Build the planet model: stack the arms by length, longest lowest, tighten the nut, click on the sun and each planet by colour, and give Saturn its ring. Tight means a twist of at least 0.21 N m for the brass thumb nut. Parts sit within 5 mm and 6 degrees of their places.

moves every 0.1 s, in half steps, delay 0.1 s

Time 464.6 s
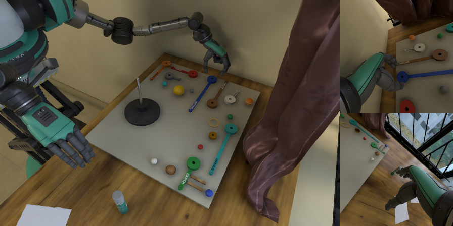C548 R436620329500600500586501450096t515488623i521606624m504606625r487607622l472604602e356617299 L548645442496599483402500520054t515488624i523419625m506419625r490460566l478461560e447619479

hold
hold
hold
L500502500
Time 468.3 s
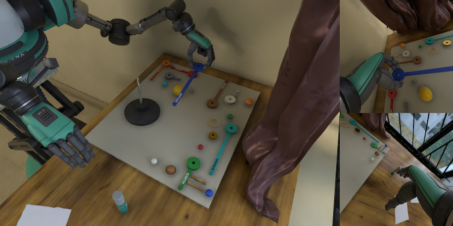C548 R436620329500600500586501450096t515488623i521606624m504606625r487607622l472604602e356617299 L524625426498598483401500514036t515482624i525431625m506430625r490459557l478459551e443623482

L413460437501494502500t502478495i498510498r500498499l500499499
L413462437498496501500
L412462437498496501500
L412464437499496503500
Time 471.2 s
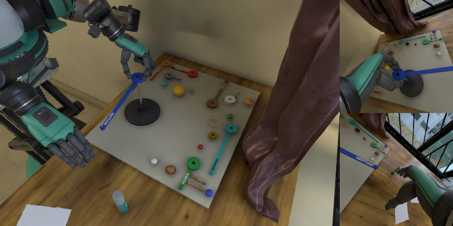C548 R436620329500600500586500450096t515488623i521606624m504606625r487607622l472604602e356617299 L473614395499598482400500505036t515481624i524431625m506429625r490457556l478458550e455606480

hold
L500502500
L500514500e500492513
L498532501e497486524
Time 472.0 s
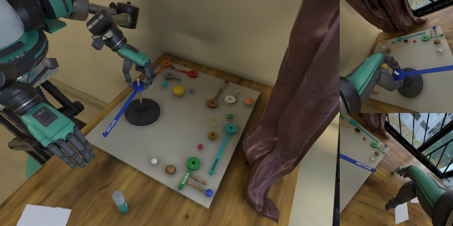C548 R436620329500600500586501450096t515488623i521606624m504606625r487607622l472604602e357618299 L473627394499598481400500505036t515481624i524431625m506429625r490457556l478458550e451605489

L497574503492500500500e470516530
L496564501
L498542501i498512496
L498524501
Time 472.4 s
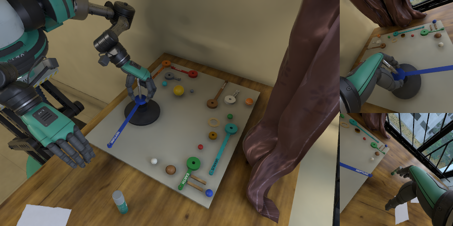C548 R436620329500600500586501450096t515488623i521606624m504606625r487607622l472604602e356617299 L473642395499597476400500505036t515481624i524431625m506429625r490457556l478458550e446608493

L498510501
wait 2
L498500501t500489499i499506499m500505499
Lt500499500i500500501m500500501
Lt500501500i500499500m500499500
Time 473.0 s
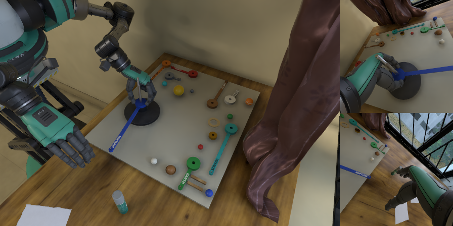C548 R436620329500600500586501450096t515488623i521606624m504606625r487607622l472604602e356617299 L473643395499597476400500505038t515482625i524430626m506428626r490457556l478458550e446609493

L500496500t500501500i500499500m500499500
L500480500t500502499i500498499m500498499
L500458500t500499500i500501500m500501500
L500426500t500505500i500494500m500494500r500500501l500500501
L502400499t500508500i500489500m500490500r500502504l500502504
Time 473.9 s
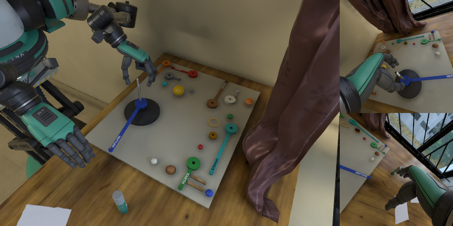C548 R436620329500600500586500450096t515488623i521606624m504606625r487607622l472604602e356617299 L473615395499597477400500506058t515490624i524418625m506417625r490459561l478460555e454604485

L533486517530522497500r500500502l501501503
L538506522532522496500r500500502
L539520524534522494500r500500502
L537524524533522492500l500500501
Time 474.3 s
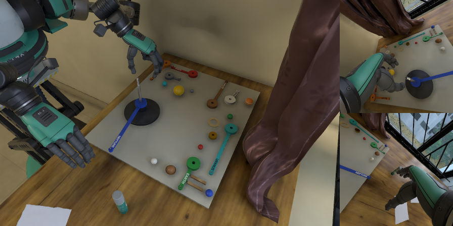C548 R436620329500600500586501450096t515488623i521606624m504606625r487607622l472604602e356617299 L480613400499600500402499520058t515490624i523417625m506417625r490460565l479462558e456600483

L534526523531522492500r500500501
L534526521531522491500l500499501
L532528522530522489500
L532530522530522489500
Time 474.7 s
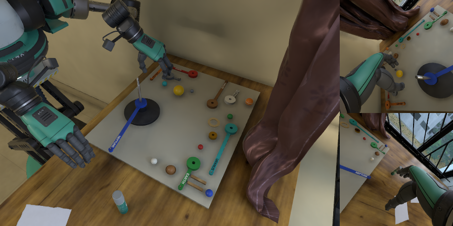C548 R436620329500600500586500450096t515488623i521606624m504606625r487607622l472604602e356617299 L488619405507597522407498536058t515490624i523417625m506417625r490460566l479461559e456599485

L530530522529522487500
L530532522529522485500
L527534521529522485500
L527534521528522483500e494492514
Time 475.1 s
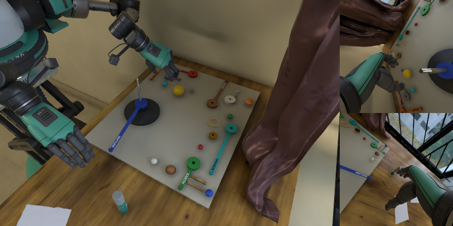C548 R436620329500600500586501450096t515488623i521606624m504606625r487607622l472604602e356617299 L495625410521589541413498550058t515490624i523417625m506417625r490460566l479461559e455598487

L527534521526522483500
L525534521526522482500
L523538520526522482500
L522540518523524480500
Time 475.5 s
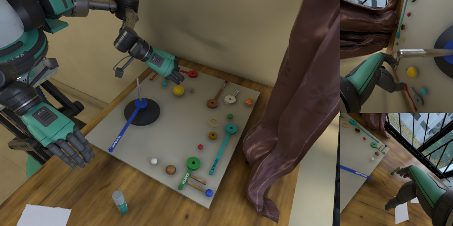C548 R436620329500600500586501450096t515488623i521606624m504606625r487607622l472604602e356617299 L502632415539576553422497562058t515490624i523417625m506417625r490460566l479461559e453598490

L520542519523522478500
L515542516521520479500
L509532510516516485500
L504522505510512491500
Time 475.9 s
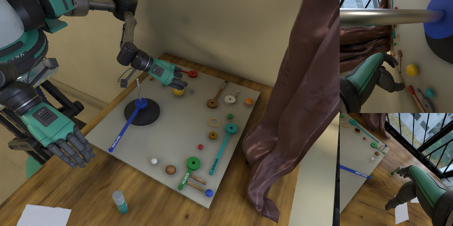C548 R436620329500600500586501450096t515488623i521606624m504606625r487607622l472604602e356617299 L506640419557560556432497573058t515490624i523417625m506417625r490460566l479461560e451599493

hold
hold
hold
L499500498
hold
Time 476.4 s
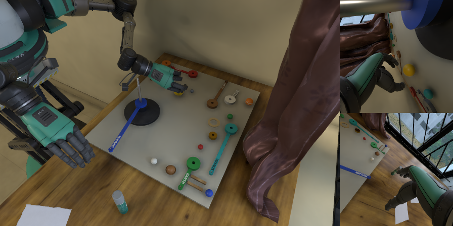C548 R436620329500600500586501450096t515488623i521606624m504606625r487607622l472604602e356617299 L507642419561556556434496575058t515490624i523417625m506417625r490460566l479461559e450599494

hold
hold
L500512500501500497500
L500528500
L498540501
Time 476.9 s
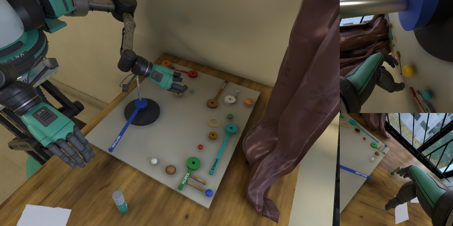C548 R436620329500600500586500450096t515488623i521606624m504606625r487607622l472604602e356617299 L507645419561555556434496575058t515490624i523417625m506417625r490460566l479461560e450600493

L501542502
L500534500
L498522501
L498510501
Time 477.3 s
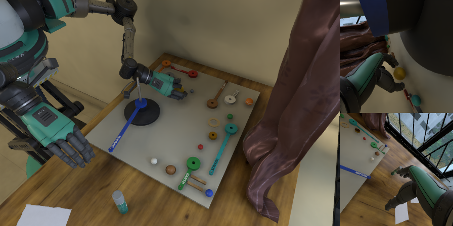C548 R436620329500600500586501450096t515488623i521606624m504606625r487607622l472604602e356617299 L507652419561555556434496575058t515490624i523417625m506417625r490460566l479461559e450603492

hold
hold
L500498500t500497500i500503500m500503500
Lt500495500i500505500m500505500
Lt500495500i500505500m500505500
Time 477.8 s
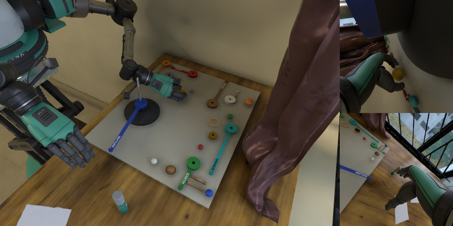C548 R436620329500600500586501450096t515488623i521606624m504606625r487607622l472604602e356617299 L507653419561555556434496575053t515488624i523420625m506419626r490460566l479461559e449603492

Lt500495500i500505500m500505500
Lt500496500i500505500m500505500
Lt500496500i500504500m500505500
Lt500496500i500504500m500505500
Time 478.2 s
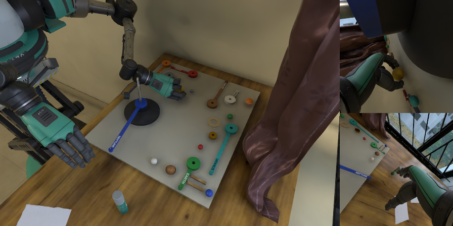C548 R436620329500600500586501450096t515488623i521606624m504606625r487607622l472604602e356617299 L507653419561555556434497575043t515483624i523425625m506425626r490460566l479461559e449603492

Lt500496500i500504500m500505500
Lt499500500i500504500m500502500
Lt500501500i500504500m500500499
Lt500496499i500501500m500503499
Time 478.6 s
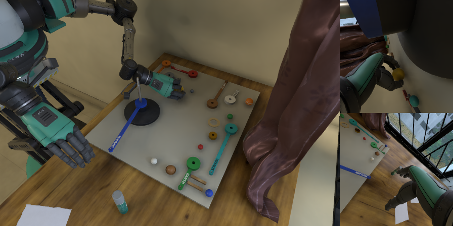C548 R436620329500600500586501450096t515488623i521606624m504606625r487607622l472604602e356617299 L507653419561555556434497575038t515483625i523430625m506428626r490460566l479461559e449603492

Lt501487498i500502499m500506498r500500498l500500498
Lt501485497i500503499m500506498r500500497
Lt501487498i500504499m500506498r500500497l501500497
Li499505499m500507498r500500497
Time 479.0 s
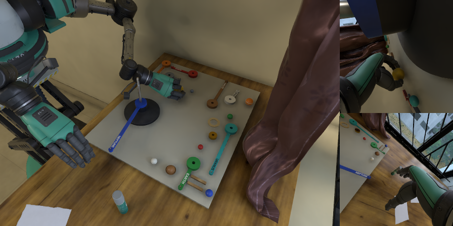C548 R436620329500600500586500450096t515488623i521606624m504606625r487607622l472604602e356617299 L507653419561555556434496575035t515479624i524430625m506429625r490460563l479461557e449603492

Lm500508498r500500497l501499498
Lr500500497l500500498
hold
Lm500507498r500500497l500500498
L500498500
L500492500498500501500t500487498r500499497l500499498
L501486497497500503500
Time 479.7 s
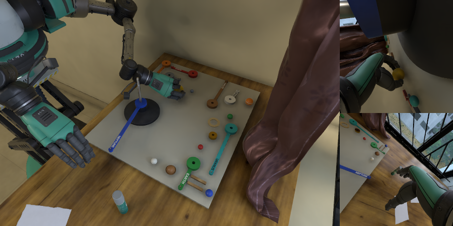C548 R436620329500600500586501450096t515488623i521606624m504606625r487607622l472604602e356617299 L507652419561556556434496575035t516480624i523430625m506430625r490460558l479460553e449603492

L503482497490498509500
L503484497483498518500r499499499l500499499
L503482497476498524500
L505482496473498527500
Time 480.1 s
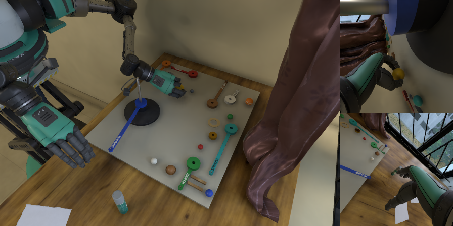C548 R436620329500600500586501450096t515488623i521606624m504606625r487607622l472604602e356617299 L507650418555566551434497575035t516479624i523430625m506430625r490459556l478459552e449599495

L505484494473498527500i500505499r500498499
L506486492473498527500
L508488491473498527500
L508488491471498528500t500486497m500508498
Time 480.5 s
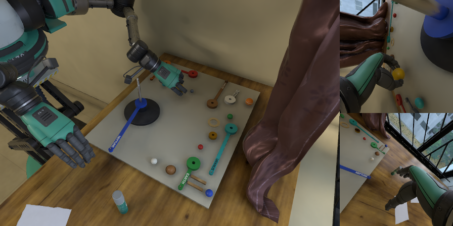C548 R436620329500600500586501450096t515488623i521606624m504606625r487607622l472604602e356617299 L508647416540584537433499575035t516479624i524430625m506429625r490457556l478458551e448594498

L508490491471498528500
L507490489472498525500t501485497i499506499
L507492489472498525500m500509497e498484507
L509494487471500528500e499486504
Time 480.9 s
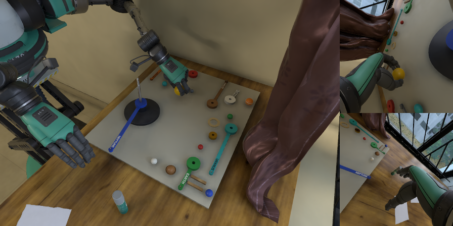C548 R436620329500600500586501450096t515488623i521606624m504606625r487607622l472604602e356617299 L509646413522596519433501574034t516479624i524430625m506429625r490457556l478458551e447591500

L509496487471500528500t500484497
L507498489472500525500t500486497i499505499m500508497
L507500489472498525500t500488498i499504499m500507498
L509500487473498527500
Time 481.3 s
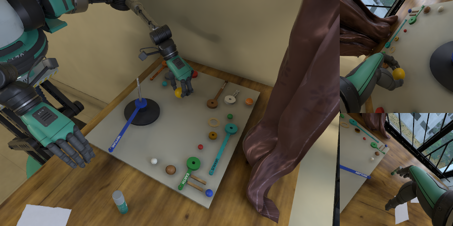C548 R436620329500600500586501450096t515488623i521606624m504606625r487607622l472604602e356617299 L510645410502600498432503574034t516479624i524430625m506430625r490457556l478458551e447590500

L509502487471500528500
L509504487470500526500
L507506487470500526500
L505506488472500525500
